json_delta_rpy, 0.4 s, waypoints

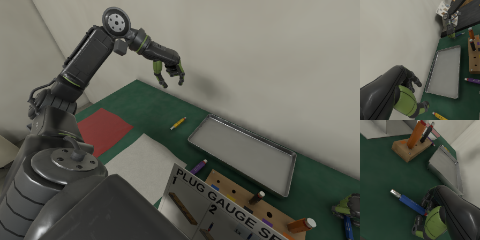R 493 -332 -5, 1 1 -100, -9 100 1, 9, tips 17 30 106, 18 64 107, 7 43 75, -10 40 66, -21 39 60. L 423 332 303, 11 -13 -98, -63 75 -18, 22, tips 15 -21 124, 15 -73 125, 6 -44 74, -10 -40 66, -22 -39 60. Base. Camera 87 49 583, 55 41 -73, 60 -80 0

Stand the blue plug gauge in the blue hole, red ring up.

{"right": {"position": {"x": -1.1, "y": -1.6, "z": -1.9}, "rotation": {"roll": -0.2, "pitch": 0.1, "yaw": 0.0}, "grip": 0.03, "thumb": {"thumb_x": 0.9, "thumb_y": 3.5, "thumb_z": 0.4}, "index": {"index_x": 0.5, "index_y": -6.0, "index_z": 0.4}, "middle": {"middle_x": 0.0, "middle_y": 0.0, "middle_z": 0.1}, "ring": {"ring_x": -0.8, "ring_y": 0.0, "ring_z": -0.6}, "little": {"little_x": 0.2, "little_y": 0.0, "little_z": 0.1}}, "left": {"position": {"x": -0.2, "y": -0.5, "z": 0.2}, "thumb": {"thumb_x": -0.3, "thumb_y": 0.3, "thumb_z": -0.2}, "index": {"index_x": -0.4, "index_y": -0.2, "index_z": -0.2}, "middle": {"middle_x": -0.1, "middle_y": 0.0, "middle_z": 0.7}, "ring": {"ring_x": -0.1, "ring_y": -0.3, "ring_z": 0.1}, "little": {"little_x": 0.2, "little_y": -0.1, "little_z": 0.0}}, "base": {"forward": -0.1, "left": -0.1, "turn_left": 0.0}}
